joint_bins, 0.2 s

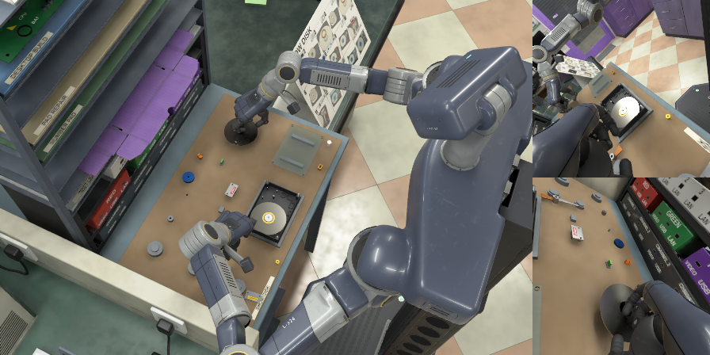R joints 54 45 -74 75 65 -60 -40, 543 -210 907, 0 0 -100, 67 74 0, 18, tips 17 24 107, 17 68 108, 6 45 65, -10 42 58, -22 41 53. L joints 57 77 -104 96 111 -62 -71, 398 148 984, 0 1 -100, 18 98 1, 21, tips 17 -21 107, 17 -72 108, 6 -44 74, -10 -41 66, -22 -39 59. Torso joints 692. Base. Camera 129 654 2359, 18 -45 -88, -91 -42 3

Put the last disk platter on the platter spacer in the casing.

134 125 124 152 118 119 146 6 128 128 128 128 128 128 128 128 128 128 128 128 128 128 128 128 128 128 128 128 128 128 57 128 128 128 128 128 128 128 128 128 128 128 128 128 128 128 128 128 128 128
